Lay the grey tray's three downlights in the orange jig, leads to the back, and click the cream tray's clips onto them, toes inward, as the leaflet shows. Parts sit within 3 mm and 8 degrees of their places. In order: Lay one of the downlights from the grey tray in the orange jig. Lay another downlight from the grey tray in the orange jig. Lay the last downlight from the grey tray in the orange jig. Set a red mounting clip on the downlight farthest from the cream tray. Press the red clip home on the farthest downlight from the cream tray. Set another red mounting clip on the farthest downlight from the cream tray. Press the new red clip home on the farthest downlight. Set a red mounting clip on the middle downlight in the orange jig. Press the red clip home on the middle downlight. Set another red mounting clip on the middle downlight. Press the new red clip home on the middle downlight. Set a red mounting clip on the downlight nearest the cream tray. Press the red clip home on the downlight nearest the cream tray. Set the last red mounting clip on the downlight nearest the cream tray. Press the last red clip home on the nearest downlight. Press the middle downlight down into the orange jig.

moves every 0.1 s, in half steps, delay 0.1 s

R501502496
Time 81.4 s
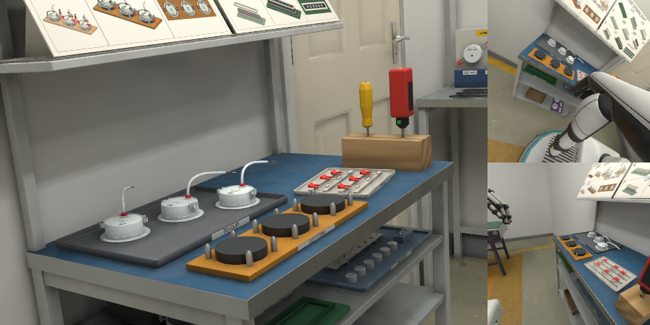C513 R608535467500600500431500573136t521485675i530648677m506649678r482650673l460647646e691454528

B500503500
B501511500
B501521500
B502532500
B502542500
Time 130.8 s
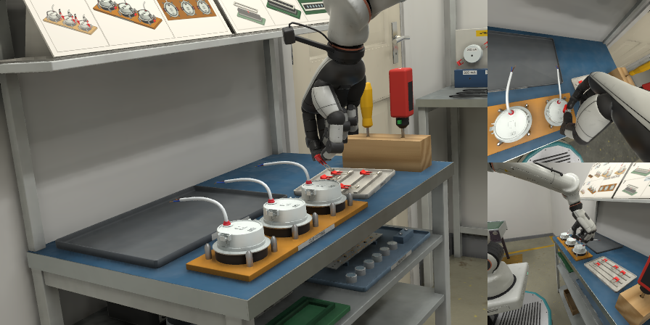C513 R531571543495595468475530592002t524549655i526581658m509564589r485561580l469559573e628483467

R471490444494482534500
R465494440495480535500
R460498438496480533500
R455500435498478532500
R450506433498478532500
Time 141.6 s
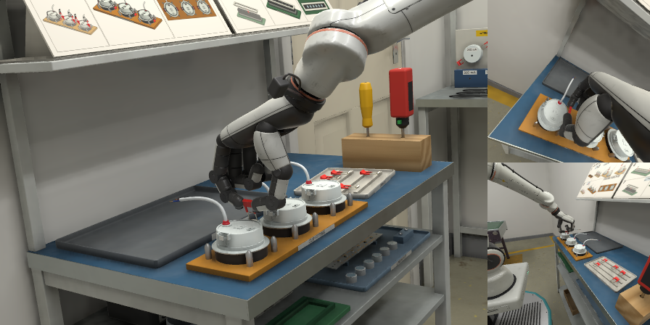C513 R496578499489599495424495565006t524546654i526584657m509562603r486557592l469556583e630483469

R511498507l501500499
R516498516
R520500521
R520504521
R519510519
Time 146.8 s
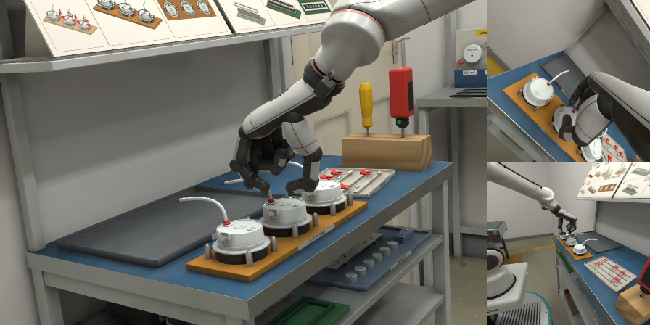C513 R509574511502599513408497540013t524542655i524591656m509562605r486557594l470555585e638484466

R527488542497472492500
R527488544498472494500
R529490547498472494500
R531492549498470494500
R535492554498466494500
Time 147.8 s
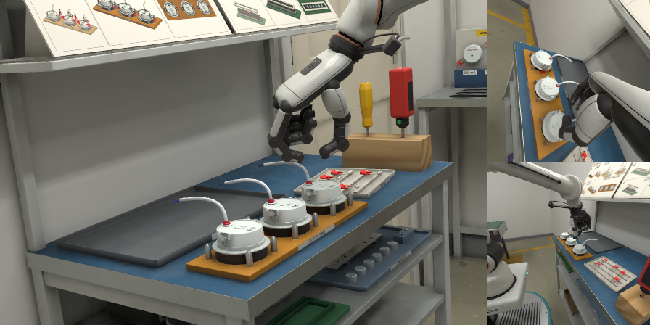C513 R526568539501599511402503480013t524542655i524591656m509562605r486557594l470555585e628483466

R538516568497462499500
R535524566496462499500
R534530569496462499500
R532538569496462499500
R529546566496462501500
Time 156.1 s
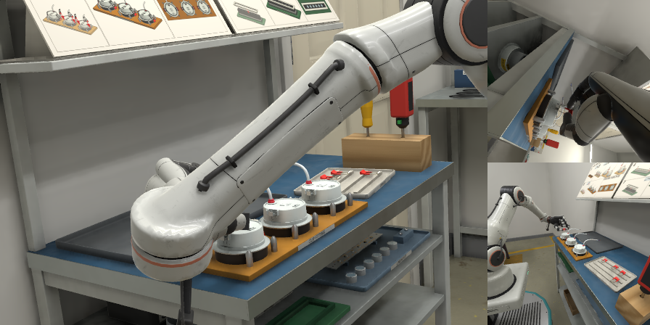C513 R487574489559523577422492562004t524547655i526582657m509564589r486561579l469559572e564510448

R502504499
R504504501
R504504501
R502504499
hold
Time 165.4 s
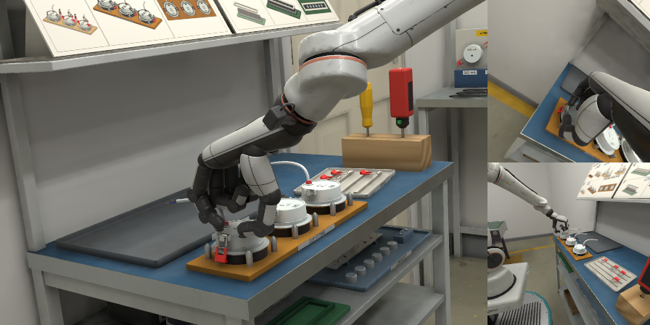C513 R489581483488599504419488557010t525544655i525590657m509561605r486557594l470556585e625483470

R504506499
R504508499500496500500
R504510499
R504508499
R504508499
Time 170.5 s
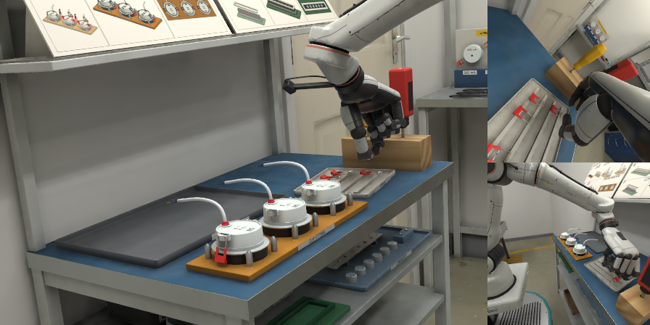C513 R564584599520598494549495587010t525544655i525590657m509562605r486557594l470556585e604489494

R495504497494498487500
R491508497489498480500
R488514496487496475500
R484518495486494471500
R484520495485494467500
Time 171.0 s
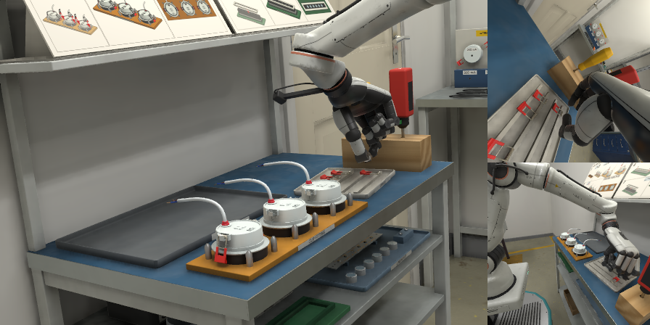C513 R562585598536593487546495589010t525544655i525590657m509562605r486557594l470556585e595494501

R487520500485496467500
R492520507485498469500
R501516515484502472500
R508512518487504473500
R511514515492504482500
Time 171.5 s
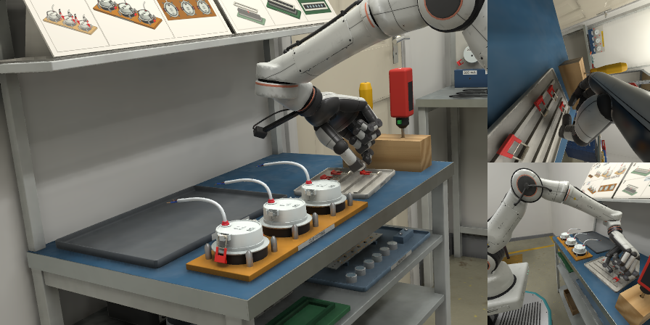C513 R560588599558578477543495590010t525544655i525590657m509562605r486557594l470556585e584504510

R507518508494502489500
R506516504
R504514501
R504506499
hold
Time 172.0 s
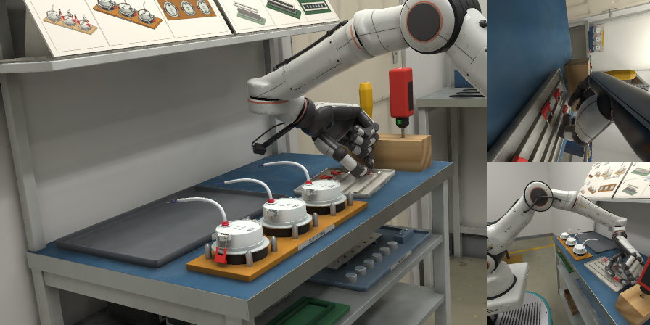C513 R562591602565571472544495590010t525544655i525590657m509562605r486557594l470556585e579510516

hold
R501502497
R503504497
R503506497
R504506499
R503502497
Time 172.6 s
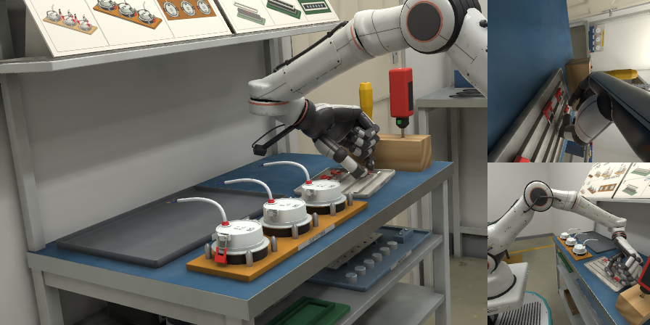C513 R562592602565571472544495590010t524544655i525590657m509562605r486557594l470556585e579510516

R503500497
hold
Rt501499500
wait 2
R502502499
Rt500503500i500497500
Rt500505500i501494500
hold
Rt501503500i501494500
Rt501502500i501494500
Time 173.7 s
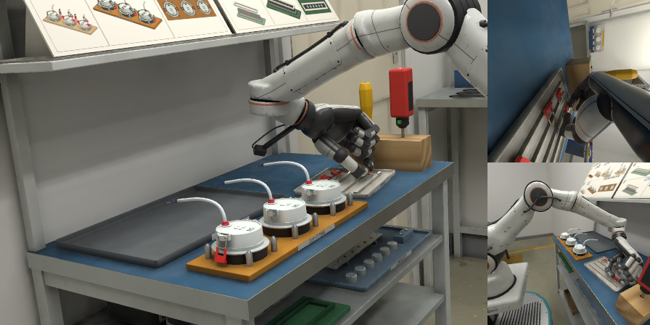C513 R562592602565571472544495590005t524547655i525585657m509562605r486557594l470556585e579510516

Rt500502500i500494500
Rt500499500i500498499
Rt501501499i501497498m500500499r500500498l500500498
Rt501502498m500500496r500500496l501500496
R503500497t501503498i500497498m500500495r500500496
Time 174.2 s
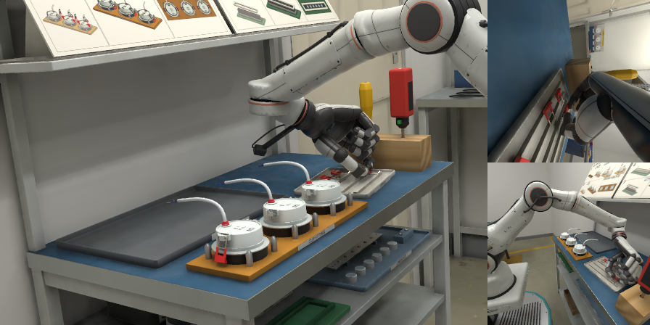C513 R562592602565571472544495590002t524548655i526581657m509562605r486557593l470556584e579511516

R501492496t501506497i500495497m500500495r500500496l501501496
R499484492499498503500t501505498m500500496r499500496l501501496
R494484483498494511500t501503499i501497499m500500496r499500496
R490488472494490519500i500498499m500500496r500501496l500501497
R485490461491486524500m500501496r500501497l500501497
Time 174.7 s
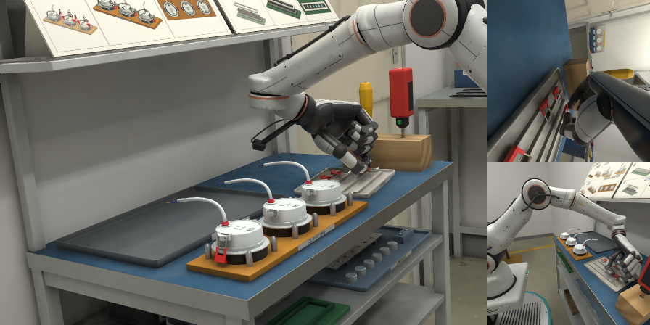C513 R560590599562574473541499591002t524548654i526581657m509562596r486557586l470557578e583505512

R481488456491482528500t500504498i500497498m500501497r500501497
R480486452491480530500i501496498m500501497r499501498l500501498
R480486452491482530500t500505498m500501497r499502498l500501498
R477484451492482532500i501495497m500501497r500502498l500501498
R480482452492482532500t501506498i501494497r500502498
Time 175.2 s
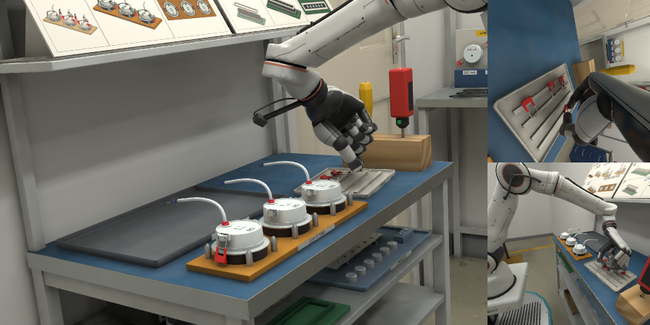C513 R555587589548584475525514596003t524548654i526581657m509563591r486559582l469559574e592495501

R480480452492480532500r500502498
R480478454492480532500t501508497i501493497l500500499
R482476453492482532500
R484474453492482532500
R483474455492480532500
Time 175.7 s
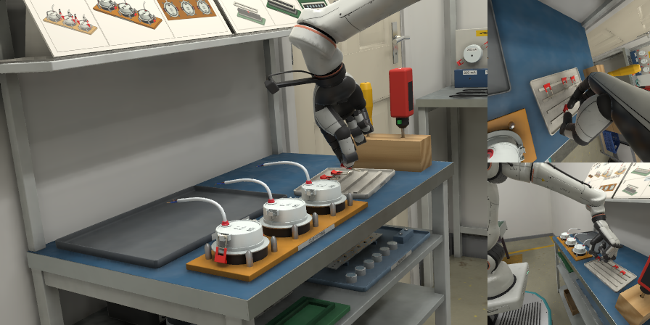C513 R547583576528593475502525597002t524548654i526581657m509564589r486561580l469559572e607487487

R483474455493480530500
R485474455494480532500
R485474455494480532500
R483474455494482532500
R480476454494482532500
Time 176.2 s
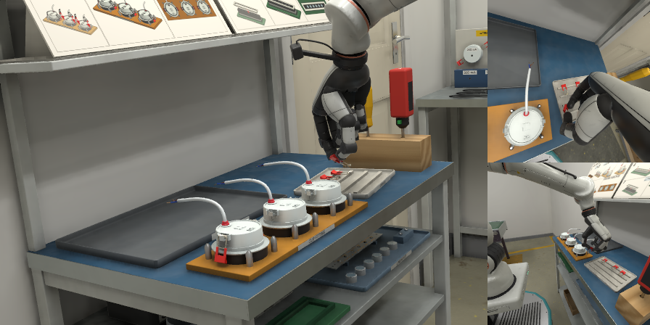C513 R541576564506596473475527593002t524548654i526581657m509564589r486561580l468559572e620483474

R481478451496480531500
R480482452496480533500
R476486449496480533500
R474490448494480532500
R471496444494478532500
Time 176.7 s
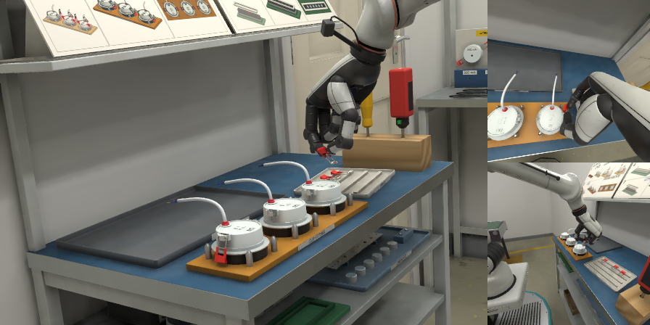C513 R532570551484594469451520585002t524548654i526581657m509564589r486561580l468559572e629483463

R468502443494478532500
R463508441494480532500
R461512439494480532500
R461514441495482529500
R468516450496486525500
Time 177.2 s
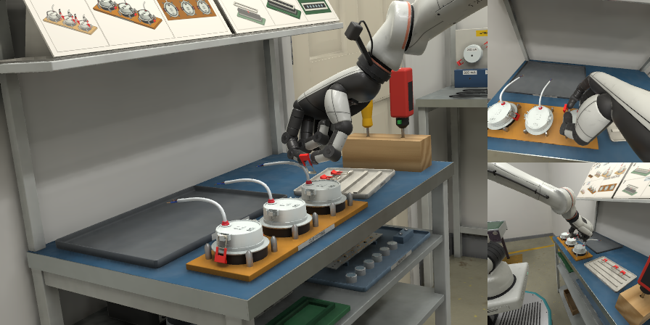C513 R521571535466586461432506573002t524548654i526581657m509564589r486561580l468559572e632484460

R480522465496490518500
R490526482496494512500
R497518492
R501508497499500503500
Rt500506498m500500499
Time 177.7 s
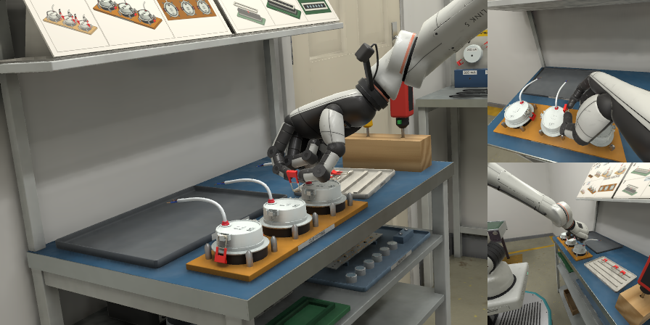C513 R515575527459579456425498567002t524549654i526581657m509564589r486561580l468559572e630484462

Rt500504499i501495498
Rt500503499i501496498m500500502r500500501l501500501
R503502495496502506500m500499503r500499502l501499502
R502504493491502510500m500499503r500499503l501499503
R504508494491502510500m500499502
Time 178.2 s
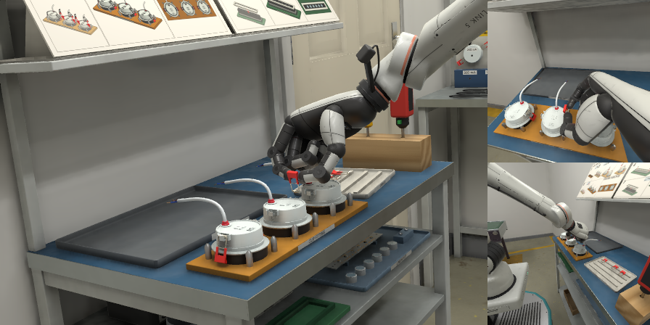C513 R515575526457578455426498567002t524548655i526581657m509563591r486561581l469559573e630484462

R503508495492502507500
R503506497493502504500m500500501
R501506497
R502506499
R502506499m500500501
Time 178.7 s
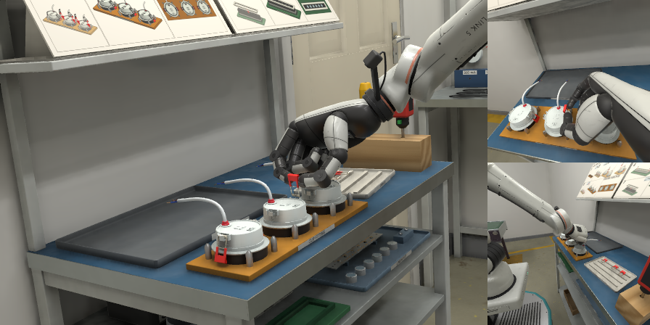C513 R515576525452572451427498568002t524548655i526581657m509563593r486560583l469558575e629483463

R504504499
R503504497
R502504499
R502504499
R502504499
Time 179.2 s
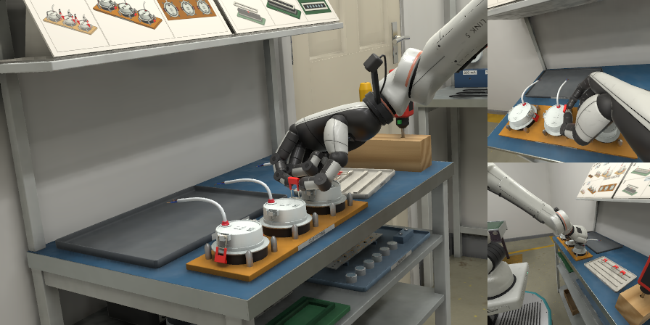C513 R515578525452572451427498568002t524548655i526581657m509562594r486560583l469558575e628483464

hold
R504504499
R502500499
R502500499
hold
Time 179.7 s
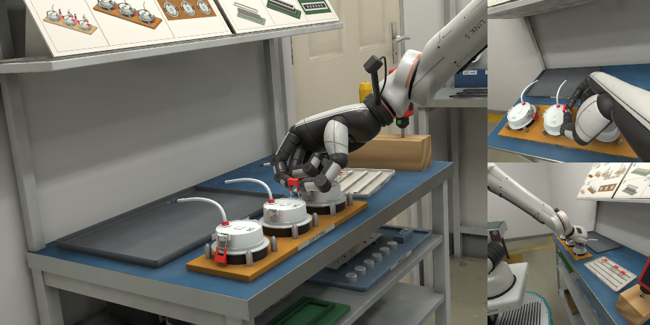C513 R515578525452572451427498568002t524548655i526580657m509563594r486560583l469558575e628483464

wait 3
R502500499
R500500500i500498499
Rt500501500i500499500
Rt500499500i500501500
Rt500498500
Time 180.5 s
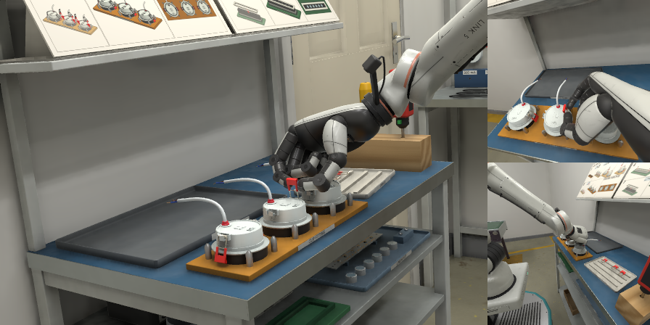C513 R514578526452572451427498568002t524548655i526581657m509563594r486560583l469558575e628483464

Rt500497500i500502500
Rt500493500i499509500m500499504r500499503l501498503
Rt501496500m500499508r499501505l501498504
Rt501499500m500500508r500498508l500499503
Rm500500506l500500502
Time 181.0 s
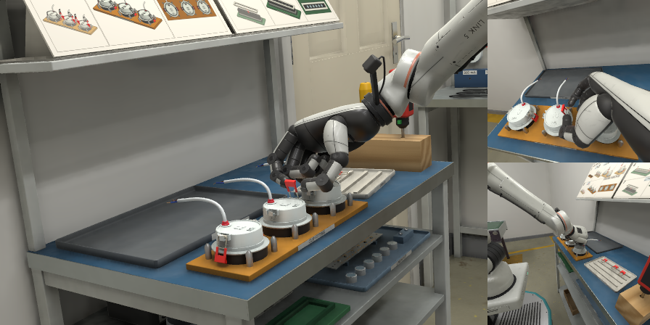C513 R514578526452572451427498568012t524542655i525589657m509561600r486560587l470556579e628483464

Rm500500504r500498505l500500502
R502500499502500499500t500499500i500501500l501500502
R501500497507500496500t500498500l500500502
R501500496512500492500l500500502
R500498494519498487500l500500502
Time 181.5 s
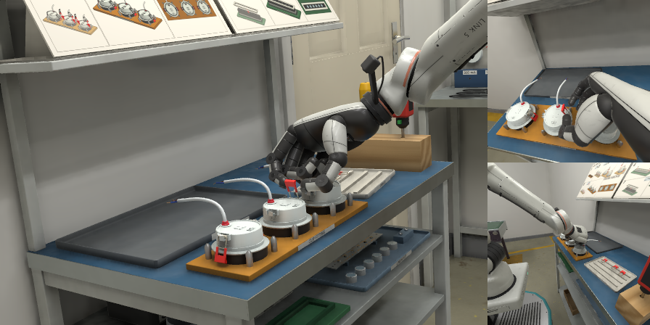C513 R514578526454575453427498568013t524542655i525591657m509561605r486557593l469556582e629483464

R498498494526496483500l501500502
R497498492529496480500
R497498491531496479500l501499501
R495498491531496479500
R495498491529496480500
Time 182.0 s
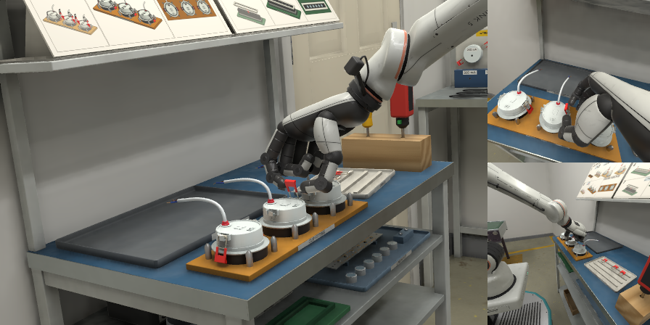C513 R514579525470591472424495565014t524541655i525591657m509561605r486557593l470556584e634484460

R497500491527496480500
R497500491525496481500
R497500492520496483500
R500502494515496487500
R501502496510498492500
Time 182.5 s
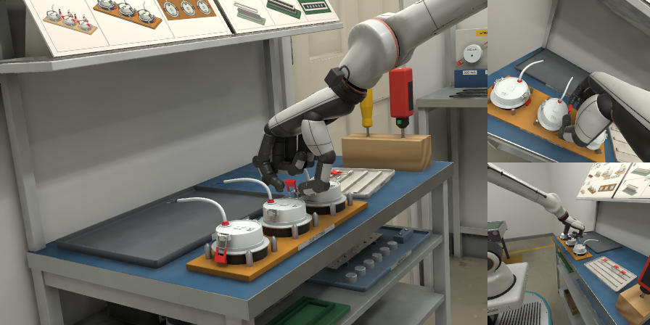C513 R514580524487599492421495561014t524541655i525591657m509561605r486557594l470555584e638484461

hold
hold
R501492497500498500500
R501486496
R501490497500498500500
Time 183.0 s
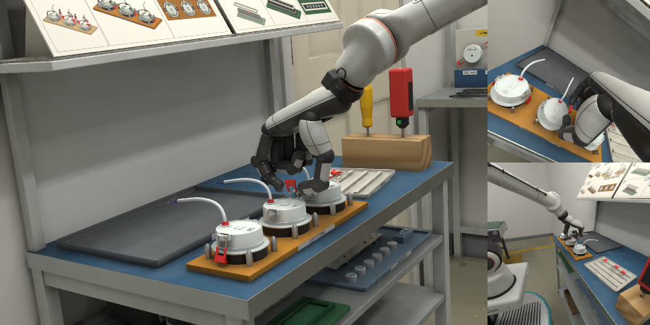C513 R514579524490599495420494560014t524541655i525591657m509561605r486557594l470555584e638484462

hold
hold
Rt500503500i500496500
Rt500505500i500494500
Rt500505500i500494500
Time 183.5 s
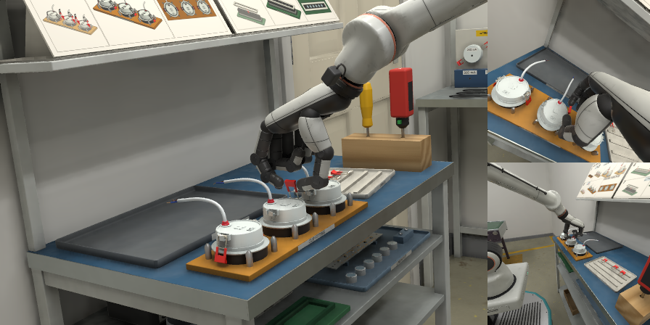C513 R514578524490599495419495559011t525543655i525589657m509561605r486557594l470555584e638484462

R501500497i501494499
Rt500502500i501494500
Rt500498499i500499499
Ri500500499m500500499r500500499l500500499
Rm500500498r500500498
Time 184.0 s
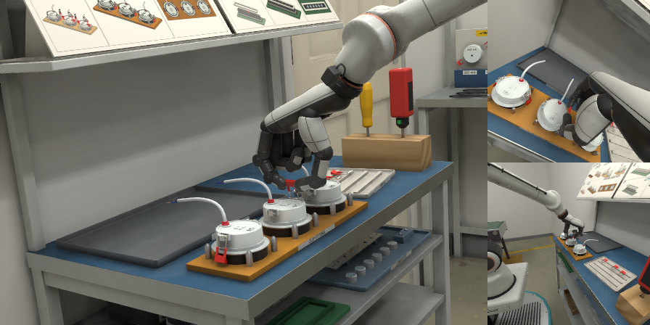C513 R514578524490599495419495559006t525545655i525583657m509561605r486557593l470555584e638484462

Rt500502500i500498500l500501498
Rm500500498r500500498
hold
R504500501i500498499
R509498508
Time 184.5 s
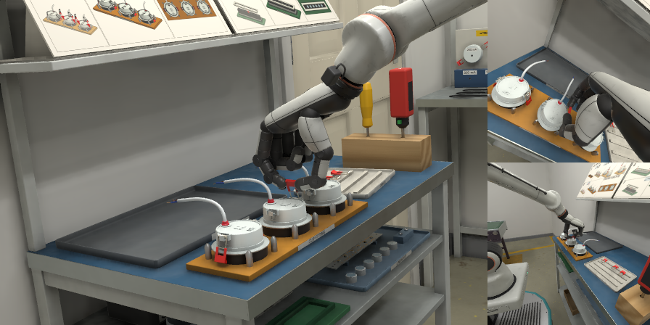C513 R514578524490599495419495559006t525545655i525583657m509562602r486557591l469556582e638485462

R514496516
R518500521
R518504521
R518510521
R515514520
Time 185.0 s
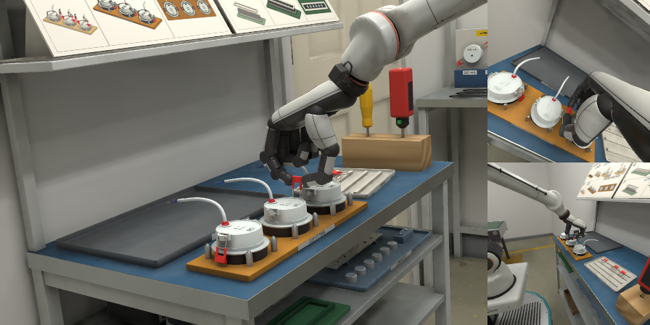C513 R517578529490599495419495559005t524545655i525582657m509562602r486557591l469556582e638485461

R514518516
R513520513i500499500
R508512506t500501500
R505504503t500499500i500501500
R502500499t500498500
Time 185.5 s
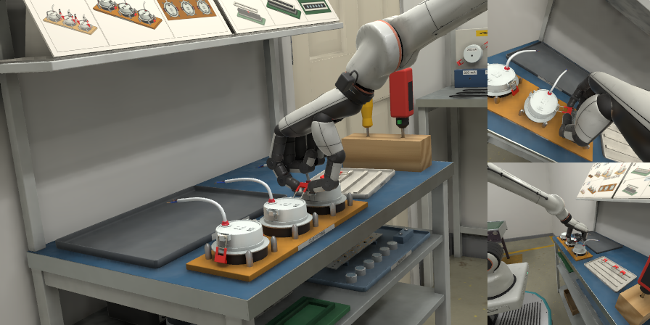C513 R520582533490599495419495559006t524545655i525583657m509562602r486557591l469556582e636484461

Rt500498500i500502500
Rt500497500i499503500
Ri499506500m500500501r500500501l500500501
Rt500500499m500500502r500500502
Rt500502500l501499502
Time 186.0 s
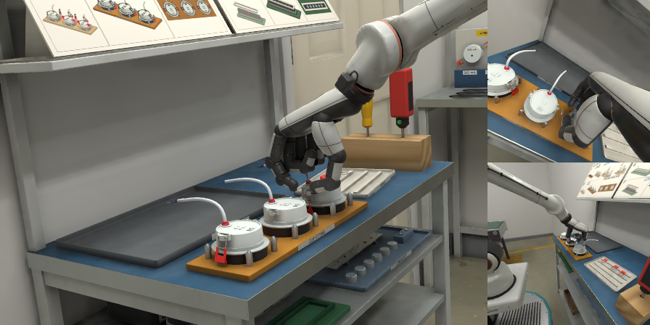C513 R520582533490599495419495559012t524541655i525588657m509562603r486557592l469556583e636484461

Rt500502500m499500502
Rr500500501
hold
hold
hold
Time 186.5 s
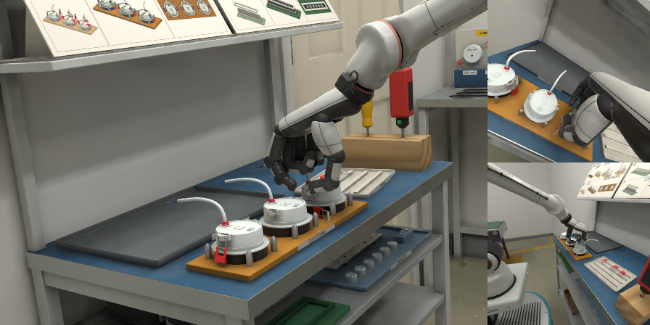C513 R520582533490599495419495559011t524543655i525590657m509561605r486557593l470555584e636484461

hold
R505502496506498498500
R506502494513496496500
R509502490520492491500
R511504490525490487500
R513506489527490485500
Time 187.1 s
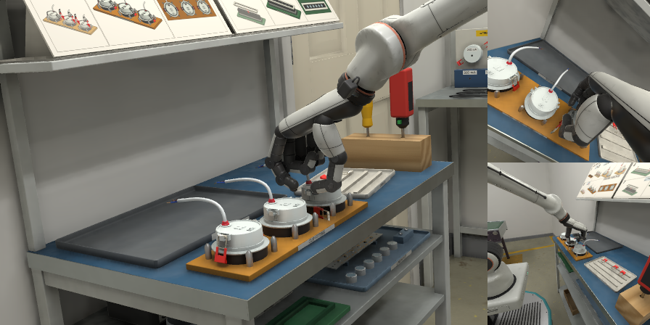C513 R521582532494600504417493556011t524543655i525590657m509561605r486557593l470555584e638485460

R513506487528490484500
R513508487530490482500
R513510487530490482500
R511512490524490483500
R510514492521492487500
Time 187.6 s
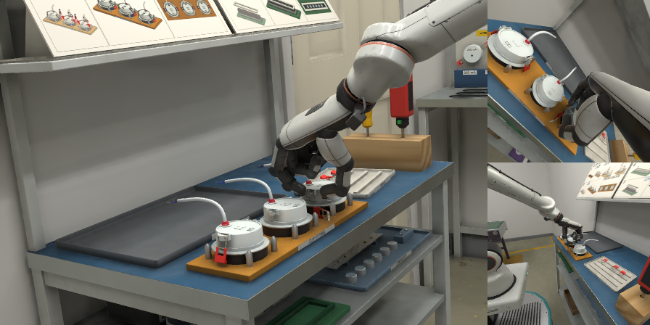C513 R525583532507595530411492546011t524543655i525590657m509561605r486557593l470555584e642485462

R507518496514494491500
R505522496507496496500
R504524499
R504520499
R501516497500502500500
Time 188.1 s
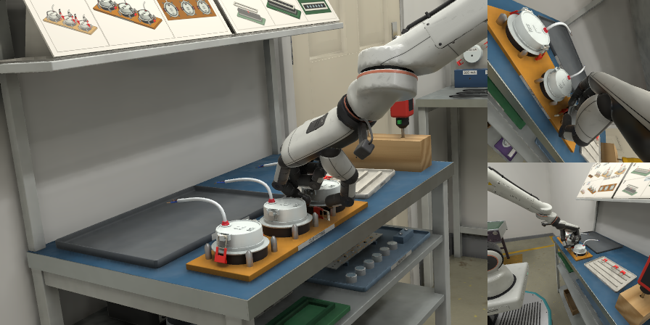C513 R526588531513590541409494540011t524543655i525590657m509561605r486557593l470555584e641485464

R501512497500504500500
R499508496500512500500
R498502494500518500500
R495500491500522500500
R496500493500524500500
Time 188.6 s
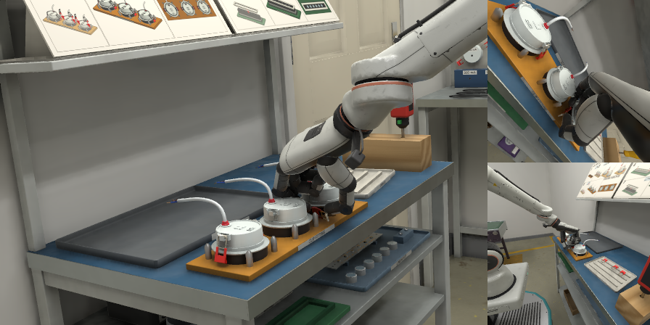C513 R526590531516590540412494548011t524543655i525590657m509561605r486557593l470555584e637484466

R498496494500518500500
R500490494500512500500t500498500i500502499
R501484496498510501500t499492500i499508499
R501482496497512503500t499490501i499509500
R501482496493516504500
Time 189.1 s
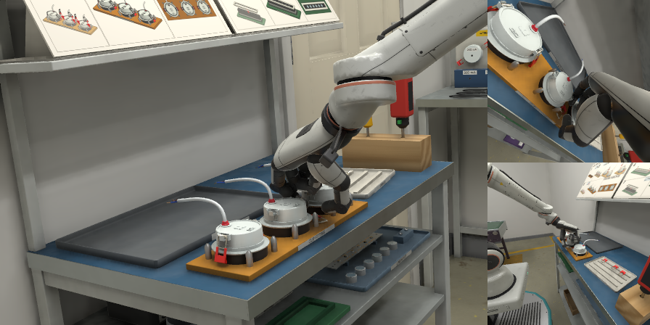C513 R525588529521591536421494561015t524540655i525593656m509561605r486557593l470555584e633484468

R500484494492520507500t500497500
R498488494494520506500
R501492496497516503500t500500499
R501496497498508501500
hold
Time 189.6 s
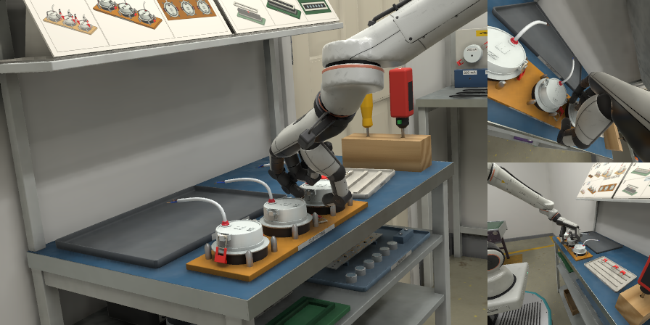C513 R525584528522594528433494574025t523533655i524599657m508562605r486557593l470555584e632483468

hold
R503504501503502497500
R503508501506506494500
R500514500508506491500
R500518500509506489500
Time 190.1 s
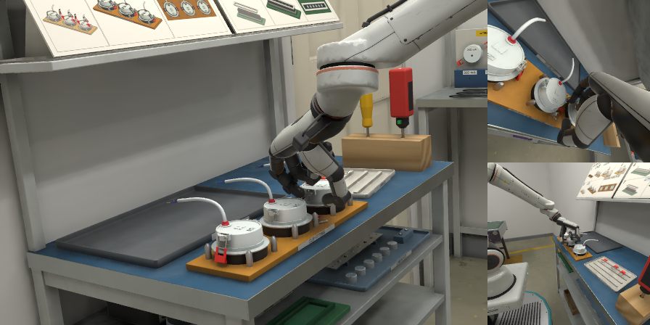C513 R525585528525593528435494576025t523533655i524599657m508562605r486557593l470555584e629483469

R502520499506504492500
R502522499503502497500
R504520499
R504518499
R504512499
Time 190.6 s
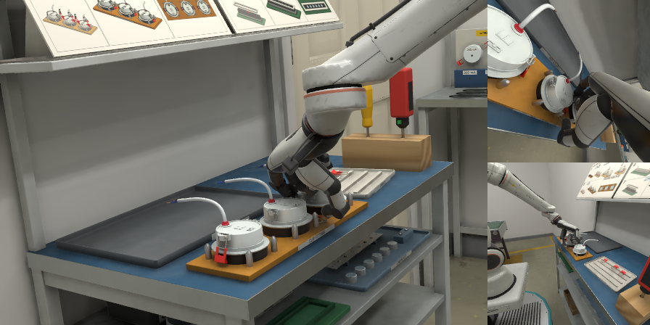C513 R525590528531590532437494578025t523533655i524599657m508562605r486557593l470555584e622483470

hold
hold
hold
R502502499
R502504499
R502506499
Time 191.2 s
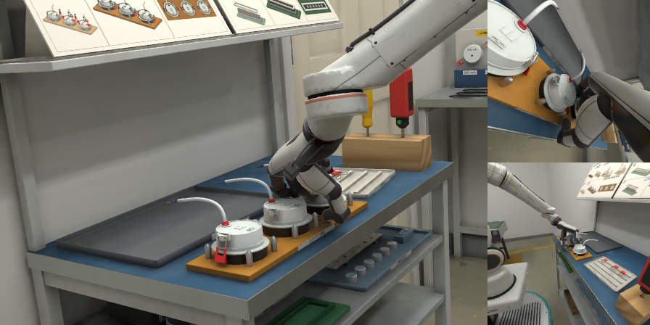C513 R525591528531590532437494578025t523533655i524599657m508562605r486557593l470555584e621483470

R502506499
R502506499
R502504499
R502500499
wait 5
Rt501505501i500496500
Rt501506500i500495500
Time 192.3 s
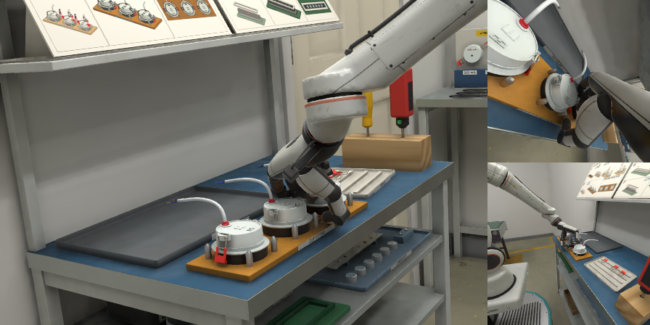C513 R525592528531590532437494578025t523533654i524599657m508562605r486557593l470555584e621483470

Rt501505500i501495500
Rt501503500i501495500
Rt500497500i500499500
Rt500500499i500498498m500500499r500500499l500500499
Ri500497498m500500496r500500496l500501497
